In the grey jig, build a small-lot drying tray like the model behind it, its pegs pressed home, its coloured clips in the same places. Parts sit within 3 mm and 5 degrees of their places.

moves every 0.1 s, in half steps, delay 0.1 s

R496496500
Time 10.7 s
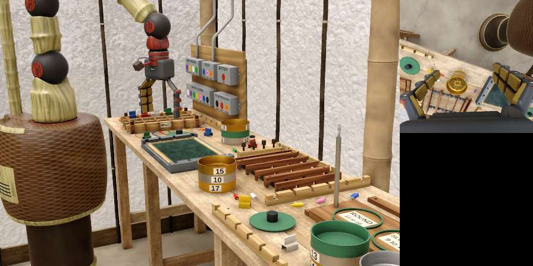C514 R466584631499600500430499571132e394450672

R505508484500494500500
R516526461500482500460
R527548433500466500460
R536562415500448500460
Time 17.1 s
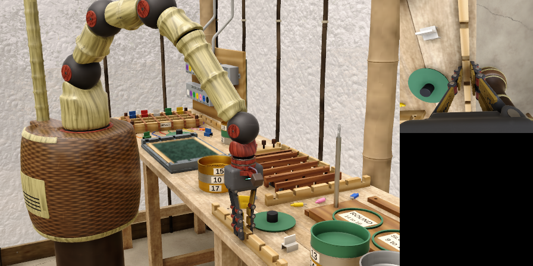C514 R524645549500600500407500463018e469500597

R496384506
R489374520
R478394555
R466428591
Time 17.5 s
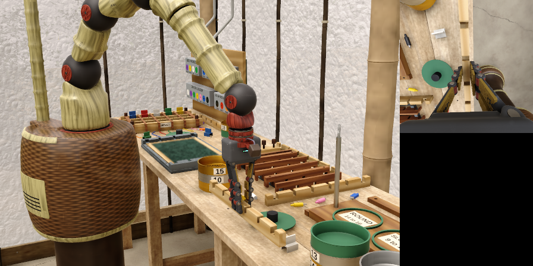C514 R522622553501600499407500463017e461482605

R457464618
R455484624
R454496628
R453498626
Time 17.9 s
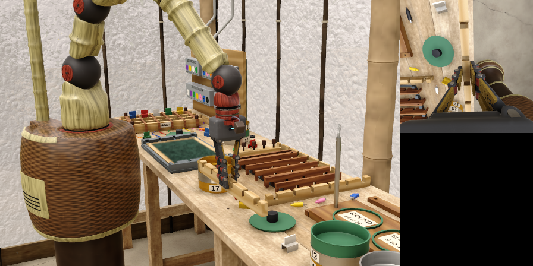C514 R515618574500600499407500463017e456473615

R452498628
R452496628
R452496628
R452496628
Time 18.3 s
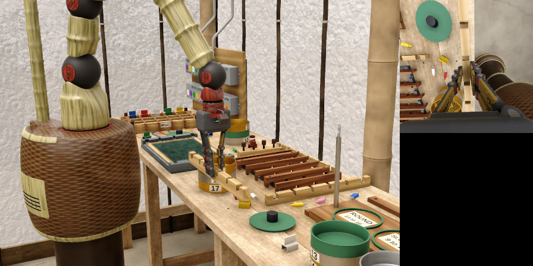C514 R506618600500600499407500463017e450465629

R452498628504500500500
R450498628
R453498626
R452498628
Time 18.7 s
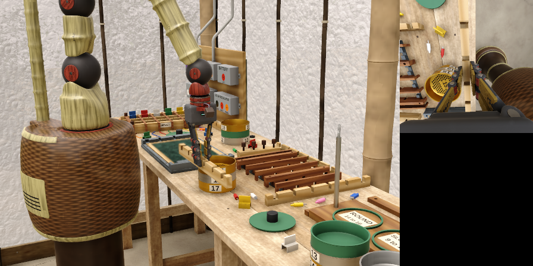C514 R495618629500600499407500463017e443459644

R452498628
R452496630
R452496630
R452496630
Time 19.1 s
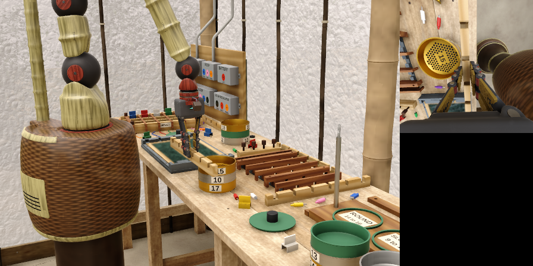C514 R486618654500600498407499463017e436456656

R450498628
R450498628
R452496630
R452496630
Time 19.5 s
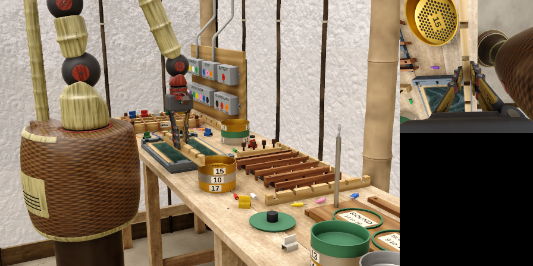C514 R477618676500600498407500463017e433455664

R452496630
R452496630506500500500
R452496630
R452498630
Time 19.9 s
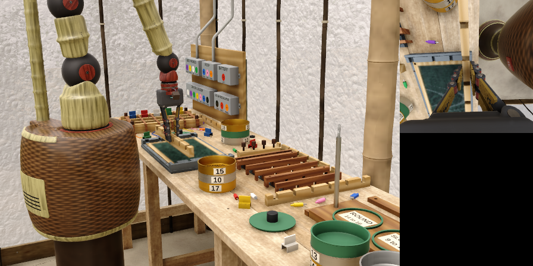C514 R467618705501600499407501463017e427456678

R452498630
R454498630
R455508624
R459522612
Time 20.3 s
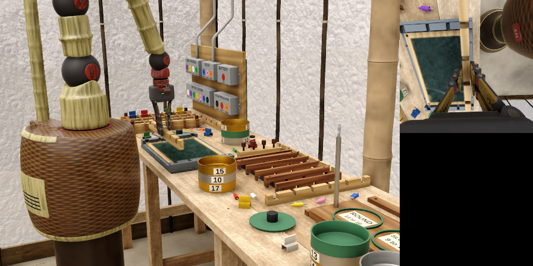C514 R458619730501600499407501463017e425458691

R471542579
R486550541504500502500
R495536512
hold
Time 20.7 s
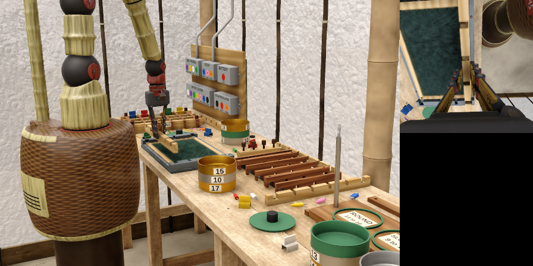C514 R454627741500600499407500463017e427464700

hold
R500496498
hold
hold
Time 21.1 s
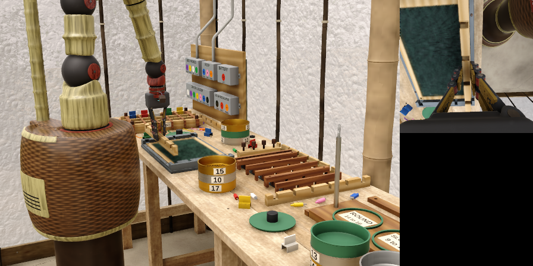C514 R454628741500600500407500463017e428465701

hold
R502496498
hold
hold
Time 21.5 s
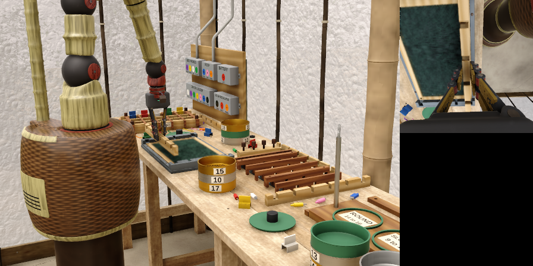C514 R454628742500600500407500463017e428465702

hold
R496514490494500498500
R491530484488500495500
R491536486
R496528494496500498500
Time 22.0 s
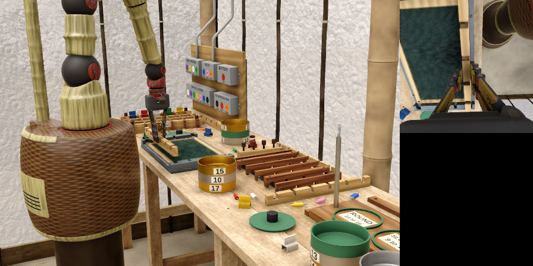C514 R453631740501600496407500463017e428467705

R498518500
R498510502
R498504504
R496504502
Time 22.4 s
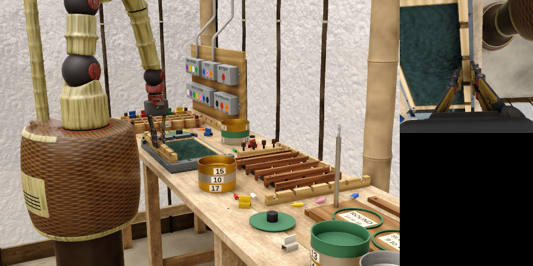C514 R453636740502600494407500463018e429470708

R498508498502500502500
R500512494506500502500
R502512492506500502500
R502514492504500502500
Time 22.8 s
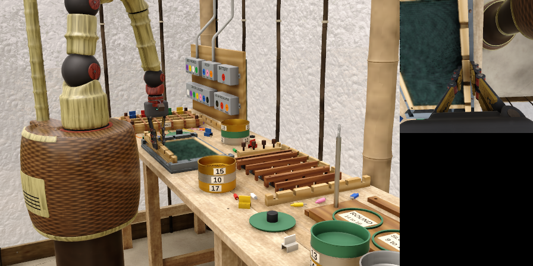C514 R452637741501600496407500463018e430471709

hold
R502514492
hold
hold
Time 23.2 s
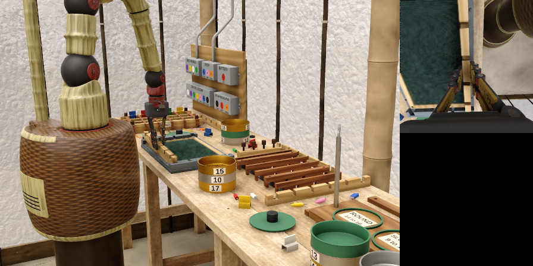C514 R452638741500600499407499463018e431471708

R502504492
R502496490
hold
R500494490
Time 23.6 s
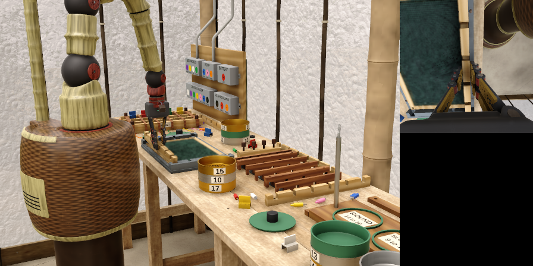C514 R453638740500600498407499463018e432471708

hold
R498498496
R500504500
R500510500
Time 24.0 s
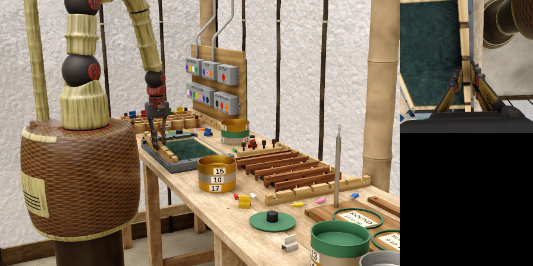C514 R453638739500600498407500463017e431471707

R498510500
R498512502
hold
hold
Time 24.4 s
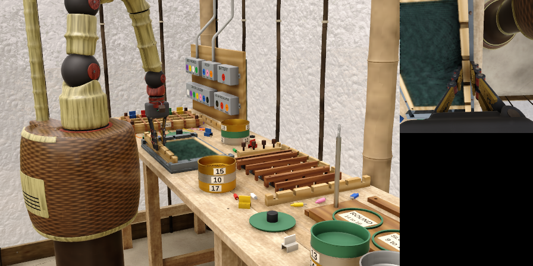C514 R453638739501600498407500463018e432472708

R498500502
R498486500
R498470500
R498458496
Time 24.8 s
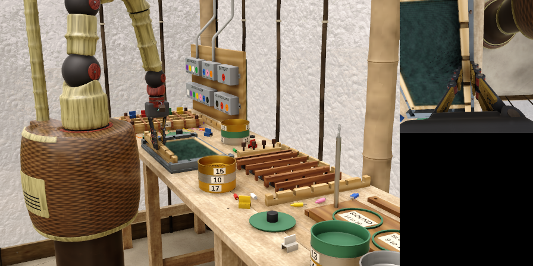C514 R453637740500600498407500463017e431471708

R498466496
hold
hold
R502498500
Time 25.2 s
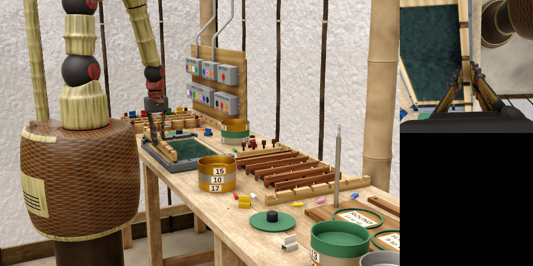C514 R452632740500600498407500463017e429467705

hold
R500498496496500498500
R500500494488500495500
R502506494484500493500
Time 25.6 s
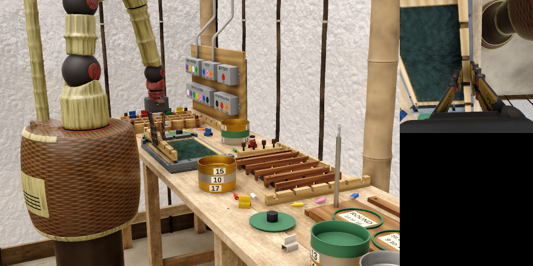C514 R453633740501600496407500463017e429467705

R502516496
R500520498
R498516500
R498506504
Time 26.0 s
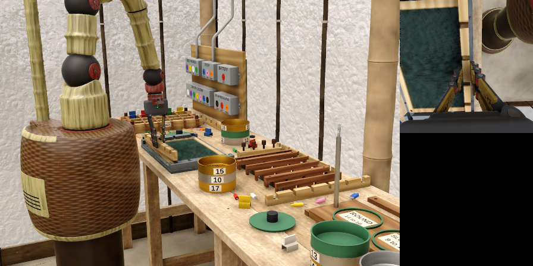C514 R453636739504599490407499463017e429471709

R498502502
R500502502502500500500
R500508500506500502500
R500512500506500502500
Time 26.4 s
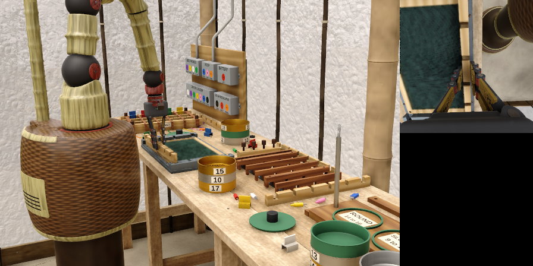C514 R453638740503600491407500463018e430472710

R500512498506500502500
R500506498
R500502498502500500500
hold
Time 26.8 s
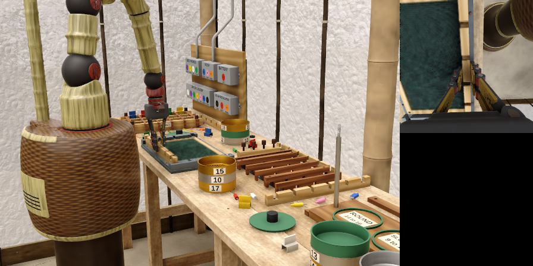C514 R453640740502600493407500463017e431473711

hold
R500504498502500500511
hold
hold
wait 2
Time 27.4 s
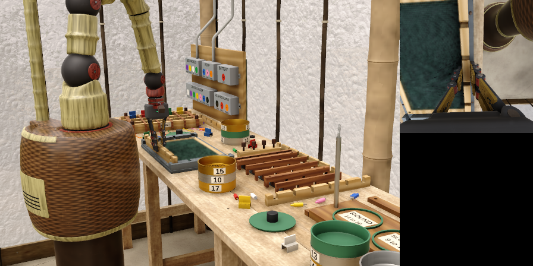C514 R453640740502600494407500463019e431473711

hold
R498488496
R498462496
R504430494500500500505
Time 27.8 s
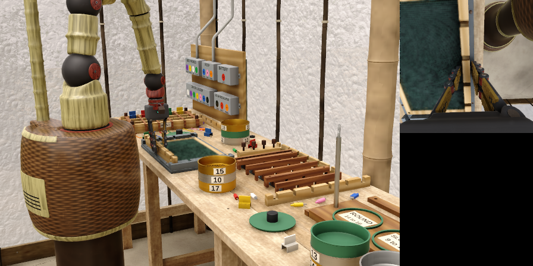C514 R453639740502600494407500463029e431472709

R523406479500504500500
R546404458500508500500
R575432435500516500500
R596466420500522500500
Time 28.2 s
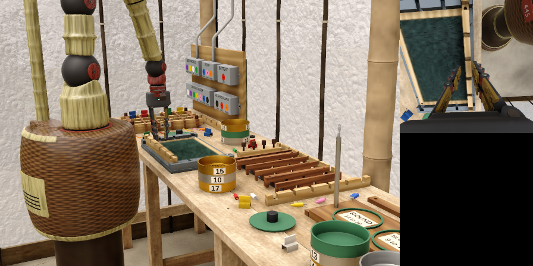C514 R457624736502600495406500465033e428462699

R606490412498526500500
R608496411498528498500
R606498410498532498500
R604498408500534498500
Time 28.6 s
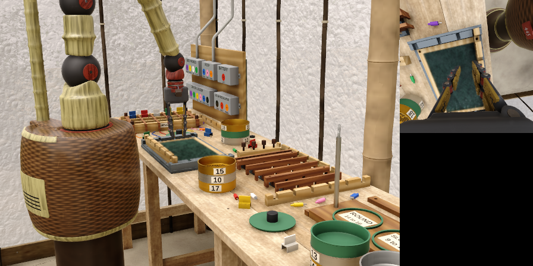C514 R476620720501600495402500481034e436460689

R604498408498536496500
R604498408498538496500
R604498408498538496500
R604498408500540498500
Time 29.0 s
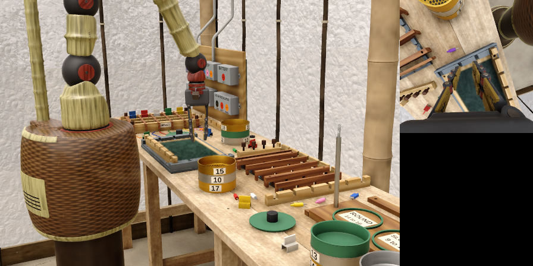C514 R497620703500600495400500505034e447462681

R606498408500540498500
R604498410500542496500
R604498410498542496500
R602496410498542496500
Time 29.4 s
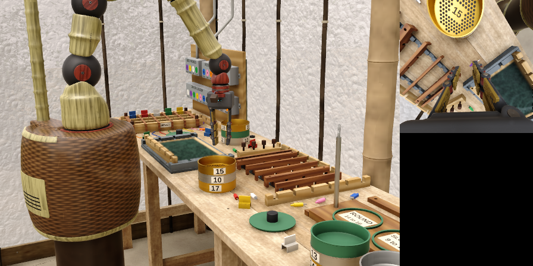C514 R518620686499600497405500532034e458466672

R602496410500542498500
R602498412500542498500
R604498412500540496500
R602498412500540496500
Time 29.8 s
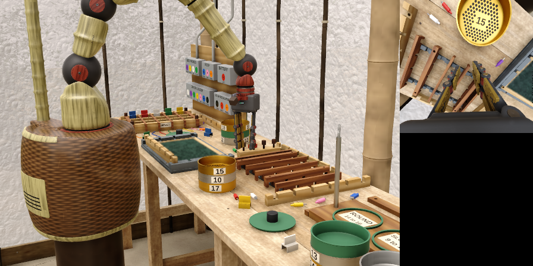C514 R542620666499600497421501561034e472475661

R602496412500538496500
R600496412500536498500
R600498414500534498500
R600498412502532498500
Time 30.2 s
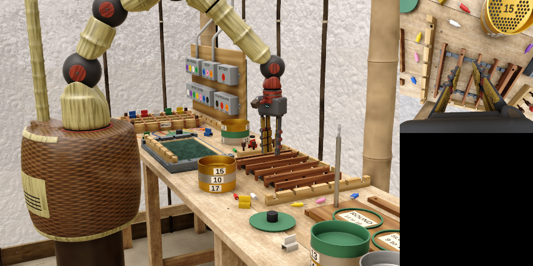C514 R563620649499600499439500579034e484485652

R600498414500530496500
R598500414500526496500
R591518422500522496500
R581538429500518498500
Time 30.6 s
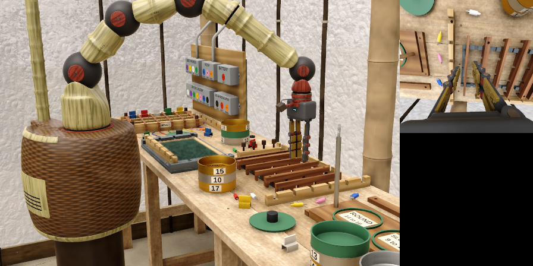C514 R581621634499600500454500589034e492496645

R552558456500510498500
R523558479
R502538498
hold
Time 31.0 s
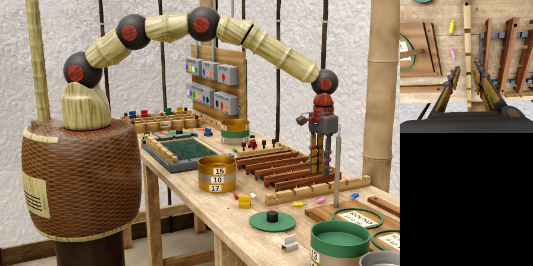C514 R593631623499600501462499592034e500513639

hold
R496498500
hold
hold
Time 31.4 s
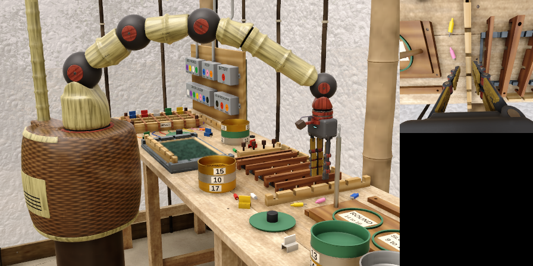C514 R593633624500600500461500592034e501514639

hold
R494494502
R492494502
hold
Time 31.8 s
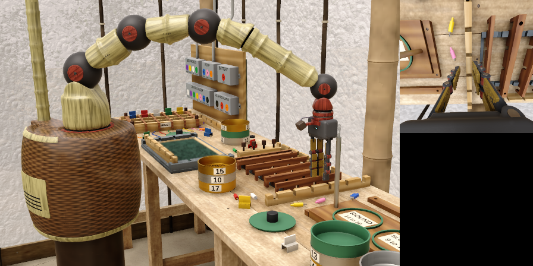C514 R593633623500600500461500592034e501514639

hold
hold
R498512506500502500500
R497530512
R495548514500502500500
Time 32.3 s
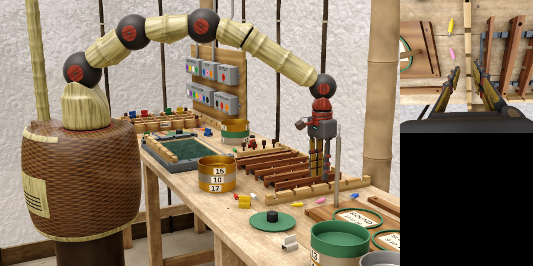C514 R593635624500600500462500593034e501515640

R498548508500500500476
R496540502
R496528500500500498500
R498512500
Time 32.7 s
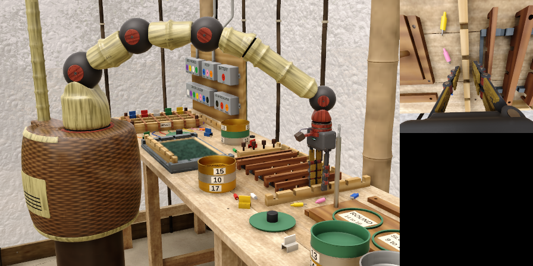C514 R593645626499600500462500593034e503521640

R496502500
hold
hold
hold
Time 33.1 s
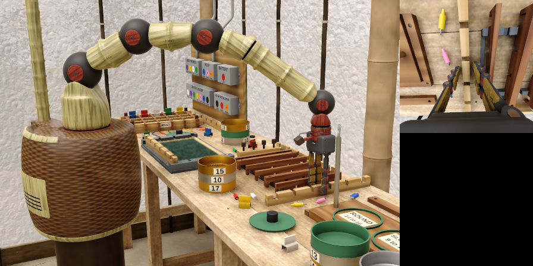C514 R592646625500600500462500593034e503521640

hold
hold
hold
hold
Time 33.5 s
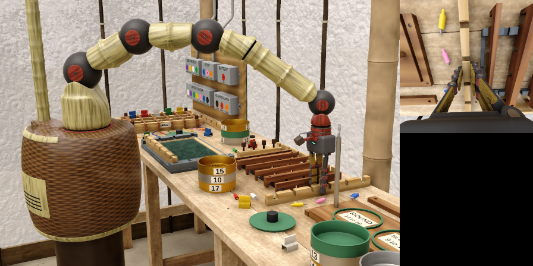C514 R593646625500600500462500593018e503522640

hold
hold
R496494500
hold
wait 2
